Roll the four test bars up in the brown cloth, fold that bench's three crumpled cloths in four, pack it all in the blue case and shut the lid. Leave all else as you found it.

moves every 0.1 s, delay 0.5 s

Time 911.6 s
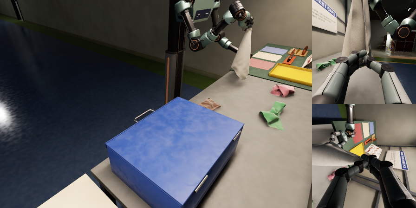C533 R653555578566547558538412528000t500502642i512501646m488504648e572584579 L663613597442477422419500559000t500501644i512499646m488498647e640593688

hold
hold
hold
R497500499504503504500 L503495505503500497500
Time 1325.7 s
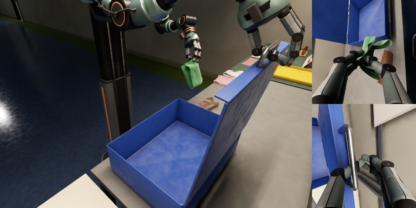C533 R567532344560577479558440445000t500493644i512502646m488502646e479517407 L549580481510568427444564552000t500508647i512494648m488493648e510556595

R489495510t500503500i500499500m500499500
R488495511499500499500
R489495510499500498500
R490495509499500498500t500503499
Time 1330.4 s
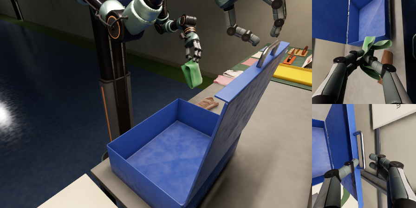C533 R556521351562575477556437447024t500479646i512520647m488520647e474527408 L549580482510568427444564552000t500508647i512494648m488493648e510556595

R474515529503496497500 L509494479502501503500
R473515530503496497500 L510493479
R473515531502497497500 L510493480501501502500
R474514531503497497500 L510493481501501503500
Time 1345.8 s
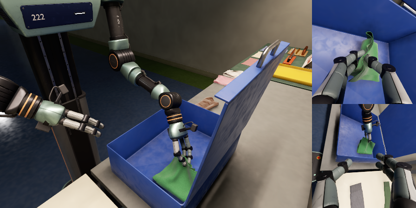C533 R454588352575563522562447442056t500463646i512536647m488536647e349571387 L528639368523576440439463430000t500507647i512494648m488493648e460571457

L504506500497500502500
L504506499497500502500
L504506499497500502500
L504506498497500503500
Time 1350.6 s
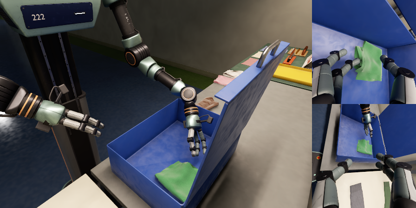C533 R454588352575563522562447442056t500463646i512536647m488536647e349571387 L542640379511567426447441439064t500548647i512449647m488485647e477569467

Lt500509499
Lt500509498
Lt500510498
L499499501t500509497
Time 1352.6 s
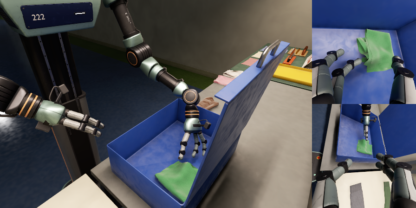C533 R454588352574563522562447442056t500463646i512536647m488536647e349571387 L538646382501578438421463451094t500577645i512446647m488487647e479567462

hold
hold
L497501499
L495503496
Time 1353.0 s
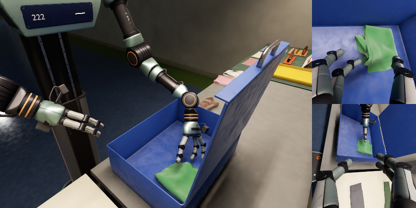C533 R454588352574563522562447442056t500463646i512536647m488536647e349571387 L536649380501579439420464453094t500577645i512446647m488487647e480567459

L495504495
L495504495
L495503496
L494502496
L494500497
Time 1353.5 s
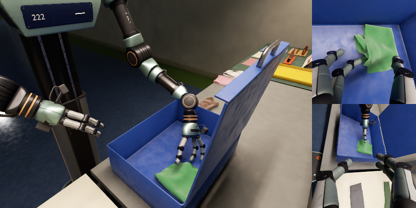C533 R454588353574563522562447442056t500463646i512536647m488536647e349571387 L535650379501579439420464453094t500577645i512446647m488487647e479567458

L494500497
L494500498
L494500498
L494499499
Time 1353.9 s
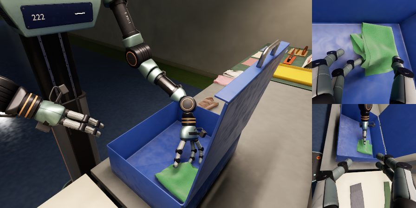C533 R454588352574563522562447442056t500463646i512536647m488536647e349571387 L534652377501579439420464453094t500577645i512446647m488487647e479566456

L493499500i500501500
L492499501i500502500
L493499501i500503501
L493498502
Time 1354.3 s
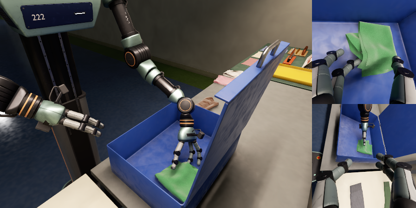C533 R454588352574563522562447442056t500463646i512536647m488536647e349571387 L532652376501579439420464453094t500577645i512445646m488487647e477567456

L493497503i500501501
L492498504i500499500
L492497504
L492497505
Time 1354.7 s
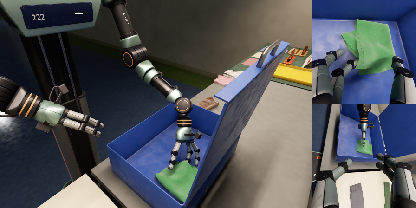C533 R454588352574563522562447442056t500463646i512536647m488536647e349571387 L529652376501579439420464452094t500577645i512446647m488487647e475568457

L493497506
L493497506
L493497506
L493497506
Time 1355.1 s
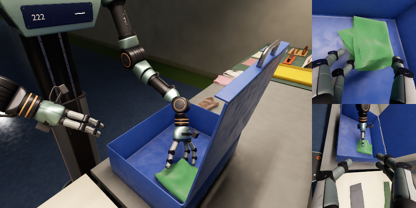C533 R454588352574563522562447442056t500463646i512536647m488536647e349571387 L526652377501579439420464453093t500577645i512447647m488487647e472569459

L493497506
hold
hold
hold
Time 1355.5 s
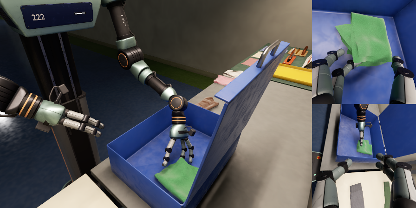C533 R454588352574563522562447442056t500463646i512536647m488536647e349571387 L523651379501579439420464452094t500577645i512446647m488487647e468571462

hold
L499499501
L498499503
L497499506
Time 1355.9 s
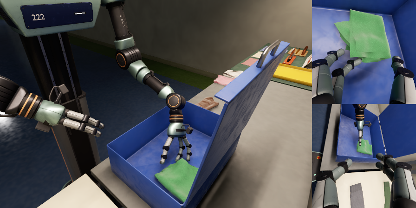C533 R454588352575563522562447442056t500463646i512536647m488536647e349571387 L521650380501579439420464452094t500577645i512446647m488487647e466571464

L497499507
L497499508
L498500509
L500499510
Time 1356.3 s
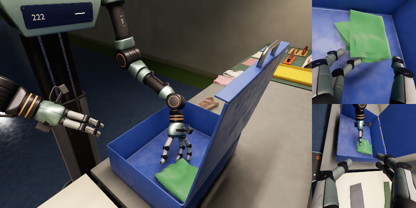C533 R454588352574563522562447442056t500463646i512536647m488536647e349571387 L521650381501579439420464453094t500577645i512446647m488487647e466571464

L502498511
L503498512
L503496510
L503493507
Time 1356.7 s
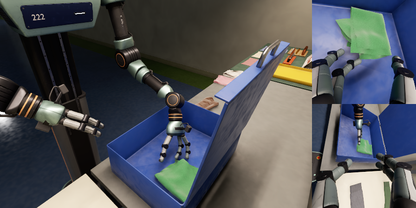C533 R454588352575563522562447442056t500463646i512536647m488536647e349571387 L520650384501579439420464452094t500577645i512446647m488487647e465572467

L504490504
L505487501
L505486497
L503487492
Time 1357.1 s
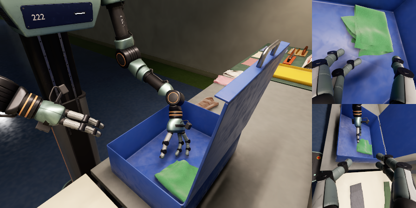C533 R454588352574563522562447442056t500463646i512536647m488536647e349571387 L522650388501579439420464453094t500577645i512446647m488487647e465572471

L502488487
L501489483
L501490482
L500491481
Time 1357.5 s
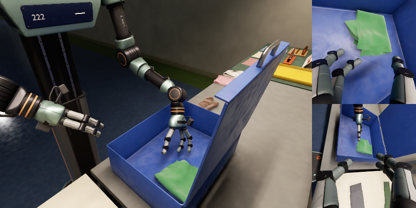C533 R454588352574563522562447442056t500463646i512536647m488536647e349571387 L524645388501579439420464452094t500577645i512446647m488487647e466572472

L500493486
L500496493
hold
hold
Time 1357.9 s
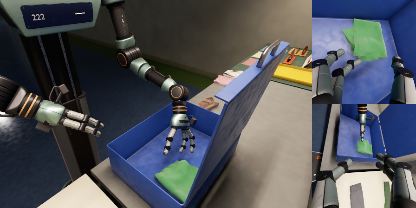C533 R454588352574563522562447442056t500463646i512536647m488536647e349571387 L525641382501579439420464453094t500577645i512446647m488487647e467572468

hold
L499499501
Re501504498 Le499504500
Re501508496 L499498501e499508501
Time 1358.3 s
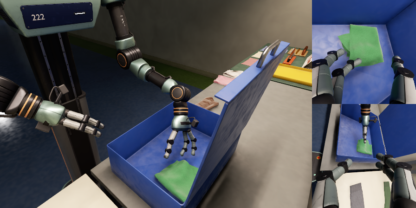C533 R454588352575563522562447442056t500463646i512536647m488536647e349571387 L525639378501579439420464452094t500577645i512446647m488487647e467571464

R499498501e501512495 Le498512502
Re502515493 Le498515502
Re503518491 Le499518502
Re503520490 Le499520502
Re504521489 Le499521502
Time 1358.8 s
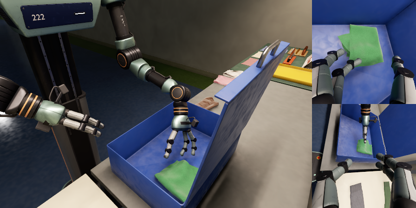C533 R454588352574563522562447442056t500463646i512536647m488536647e349572387 L525639378501579439420464453094t500577645i512446647m488487647e467573465

R500498500e504521488 Le500521502
Re505521487 Le500521501
Re505520488 Le501520501
R499499501e504518489 Le501518500
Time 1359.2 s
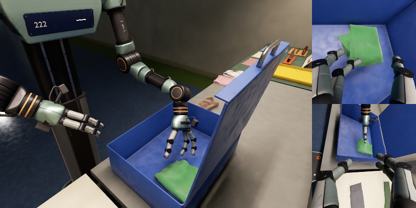C533 R454588352574563522562447442056t500463646i512536647m488536647e350579384 L525639378501579439420464453094t500577645i512446647m488487647e466580466

R499500501e504516490 Le501516500
Re504513491 L500500500e501513499
Re503509494 Le501509499
hold
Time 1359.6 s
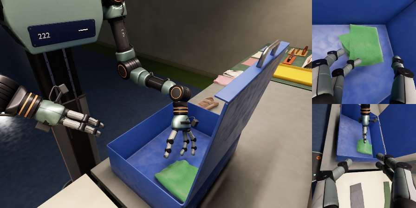C533 R454588352574563522562447442056t500463646i512536647m488536647e352588379 L525639378501579439420464452094t500577645i512446647m488487647e466589467

L499499501
hold
hold
hold
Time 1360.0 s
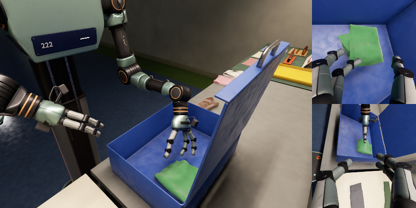C533 R454588352574563522562447442056t500463646i512536647m488536647e353593375 L525639378501579439420464452094t500577645i512446647m488487647e466594468

L503500497498498503500
L507501494495496506500
L510502493494495508500
L509502494494495508500
L509500493494494508500
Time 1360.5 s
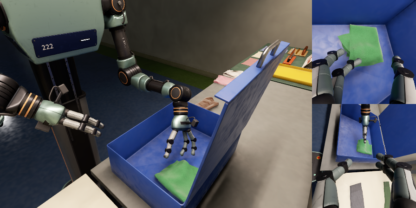C533 R454588352574563522562447442056t500463646i512536647m488536647e353594375 L525639378501579439420464453094t500577645i512446647m488487647e466595468

L508501493494494508500
L508501493493495508500
L508501493493495508500
L508502494495496507500
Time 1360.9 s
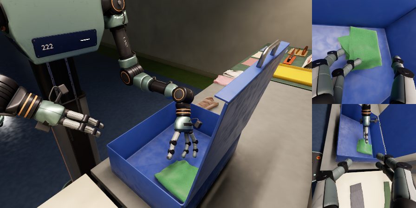C533 R454588352574563522562447442056t500463646i512536647m488536647e353594375 L528640375497575434426454451094t500577645i512446647m488487647e471593467

L507504494496496505500
L503507495
L500508496499499501500
L500509497
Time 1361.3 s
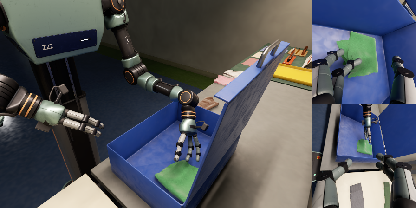C533 R454588352574563522562447442056t500463646i512536647m488536647e353594375 L532641372494568427436441450094t500577645i512446647m488487647e475592466

L500509498
L500507499
L500505500
L499504500
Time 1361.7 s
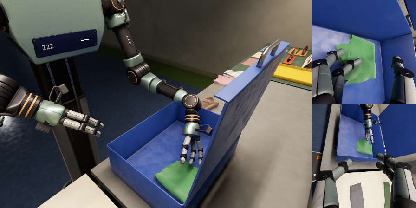C533 R454588352574563522562447442056t500463646i512536647m488536647e353594375 L534643369494564423442435451094t500577645i512446647m488487647e478591464

L499503500
L499503501
L500503500
L500501499
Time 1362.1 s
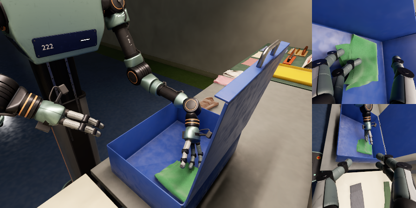C533 R454588352574563522562447442056t500463646i512536647m488536647e353594375 L535647368493564423443435451094t500577645i512446647m488487647e478591462

L501500497
L501500495
L501500494
L500499494
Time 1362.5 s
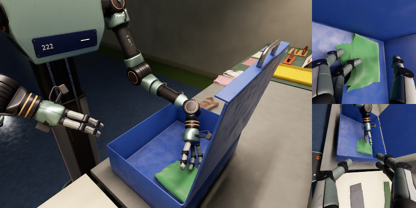C533 R454588352574563522562447442056t500463646i512536647m488536647e353594375 L535648368493564423443435451094t500577645i512446647m488487647e479590461

L500499494
L501499494
L501499494
L501500493
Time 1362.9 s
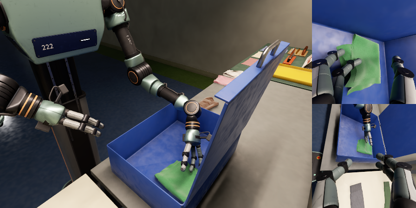C533 R454588352574563522562447442056t500463646i512536647m488536647e353594375 L535649366494564423443435451093t500577645i512447647m488487647e480590459

L501500493
L501499494
L500499494
L500499493
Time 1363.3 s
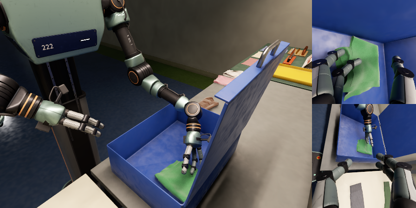C533 R454588352574563522562447442056t500463646i512536647m488536647e353594375 L536649364493564423443435451093t500577645i512447647m488487647e480589457

L501499493
L501499494
L501499494
hold
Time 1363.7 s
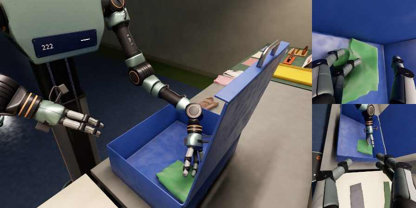C533 R454588352574563522562447442056t500463646i512536647m488536647e353594375 L536649361494564423443435450093t500577645i512447647m488487647e482588454

hold
hold
hold
L499496501
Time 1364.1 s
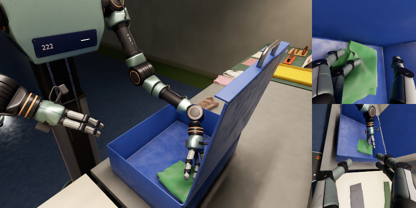C533 R454588352574563522562447442056t500463646i512536647m488536647e353594375 L537649358494564423443435450093t500577645i512447647m488487647e483586451

L499493502
L500492502
L500491503
L499489505501500498500
L498488508502500497500
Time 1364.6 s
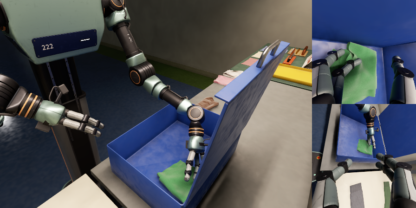C533 R454588352574563522562447442056t500463646i512536647m488536647e353594375 L537648357494564423443435450093t500577645i512447647m488487647e483586451

L497486510504500495500
L496485512505500494500
L495483513505500493500
L496484513506500493500
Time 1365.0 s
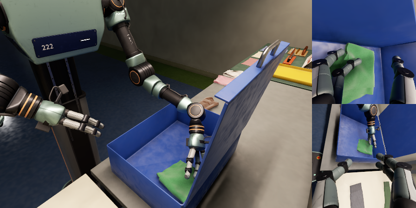C533 R454588352574563522562447442056t500463646i512536647m488536647e353594375 L537645358494564424442436450093t500577645i512447647m488487647e481588453

L496484513506500494500
L496485512505500494500
L498490508503500496500
hold
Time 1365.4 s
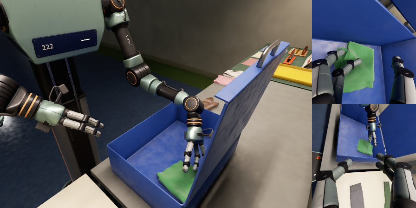C533 R454588352574563522562447442056t500463646i512536647m488536647e353594375 L536639363500569428437444446093t500577645i512447647m488487647e476590457

hold
hold
hold
L497505506501502497500
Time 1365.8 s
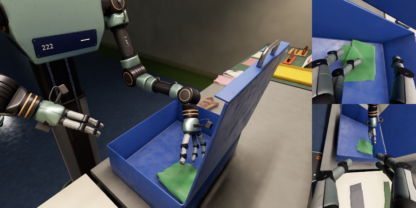C533 R454588352574563522562447442056t500463646i512536647m488536647e353594375 L535634368506574433433453442093t500577645i512447647m488487647e473592460

L496512511502503494500
L495515514503503493500
L495515514502503493500
L495515513502504492500
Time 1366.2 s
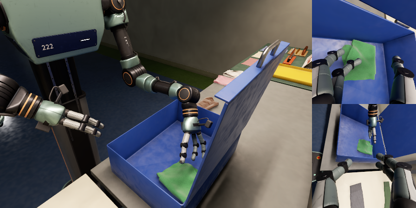C533 R454588352574563522562447442056t500463646i512536647m488536647e353594375 L535634368506574433433453442093t500577645i512447647m488487647e473592460

L496516514503504492500
L496514512503503493500
L496513511502502494500
L497512507501502496500
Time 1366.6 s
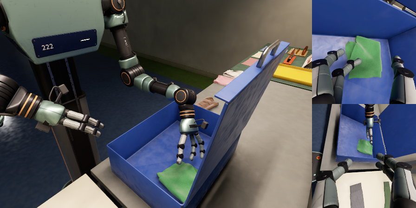C533 R454588352574563522562447442056t500463646i512536647m488536647e353594375 L534639372510576435427461444093t500577645i512447647m488487647e469594464

L498510503
L499509501
L499508500
L499506500
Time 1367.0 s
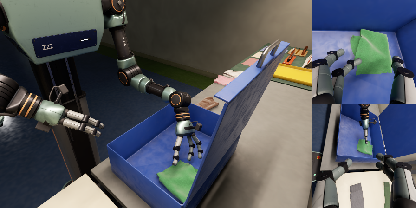C533 R454588352574563522562447442056t500463646i512536647m488536647e353594375 L532646377514577438421471446093t500577645i512447647m488487647e465595467

L499505500
L499504501
L499504501
L499503501
